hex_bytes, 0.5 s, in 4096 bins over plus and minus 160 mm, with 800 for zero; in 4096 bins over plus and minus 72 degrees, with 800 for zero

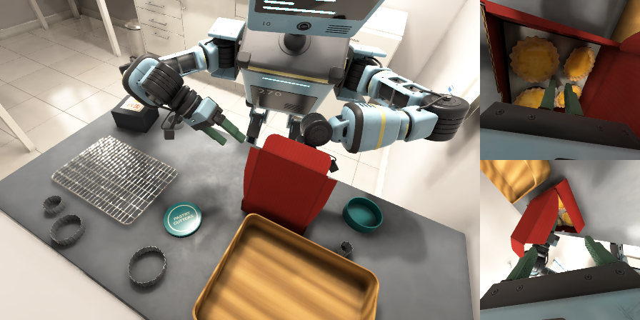R 1 441 462, 75 64 -14, -47 68 56, 92. L 163 585 395, -25 91 -33, -44 -41 -80, 17. Base. Camera 628, 4 75 66, 100 -6 0

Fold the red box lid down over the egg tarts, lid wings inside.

86176582884E7DC81141F8117F174D800800800FFF800800800
